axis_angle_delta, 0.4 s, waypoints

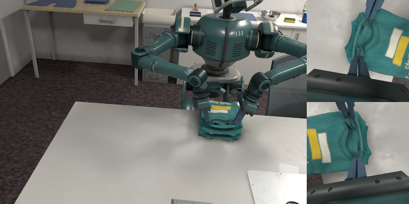R 462 -72 810, -4 30 -95, 100 5 -3, 2. L 462 55 810, -1 -29 -96, -100 -3 3, 5. Base. Camera 1613 -212 1559, -86 -7 -51, -11 99 3

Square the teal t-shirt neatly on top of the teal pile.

right position: 1.0 0.0 0.4; rotation: -0.02 1.00 -0.02 1.2; gripper: 0.3
left position: 1.0 0.0 0.4; rotation: 0.09 1.00 0.00 1.4; gripper: 0.3
base: 0.0 0.0 0.0
